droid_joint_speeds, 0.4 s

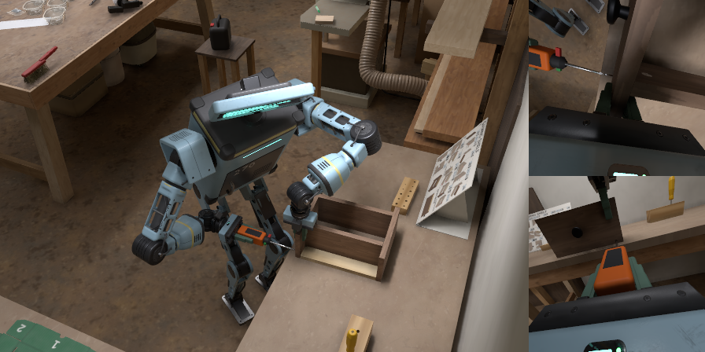R joints 49 48 -118 125 -94 -81 -73, 233 -113 787, 88 47 1, 47 -88 -1, 42. L joints 126 10 -108 106 94 -72 36, 401 -15 870, 0 0 -100, 86 52 0, 18. Torso joints 398. Base. Camera 1375 -778 2312, -62 40 -68, 58 81 -5

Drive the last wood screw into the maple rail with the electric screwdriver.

[0.01, -0.02, 0.02, -0.01, 0.03, 0.01, -0.01, 0.71, 0.00, 0.00, 0.00, 0.00, 0.00, 0.00, 0.00, 1.00, 0.000, 0.000, 0.000, 0.000]
